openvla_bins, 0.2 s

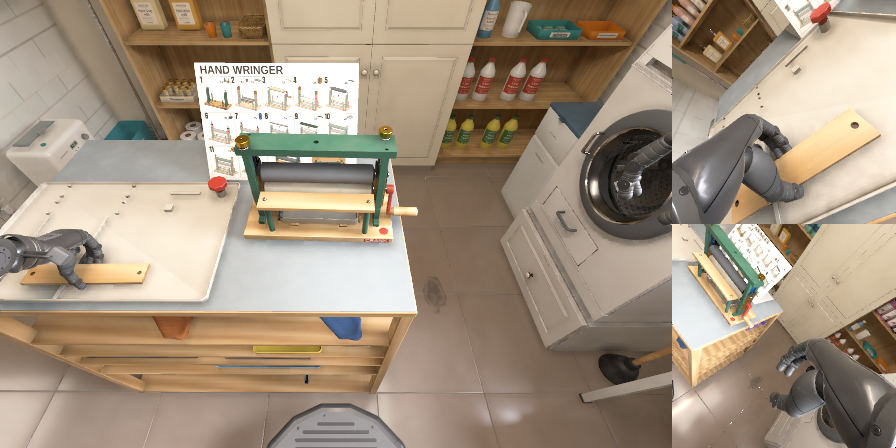R 397 -28 381, 0 64 77, -34 -72 60, 33, tips 15 23 125, 24 70 126, 6 71 126, -10 40 66, -21 39 60. L -544 94 674, -5 65 76, 0 76 -65, 42, tips 14 0 124, 22 -58 124, 4 -57 122, -9 -33 67, -20 -34 60. Base. Head 0 50. Camera 1438, 0 -64 -77

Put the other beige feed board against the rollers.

128 128 128 128 128 128 88 128 128 128 128 128 128 128 128 128 128 128 128 128 128 128 128 128 128 128 128 128 74 127 128 128 128 129 128 128 128 128 128 128 128 128 128 128 128 128 128 128 128
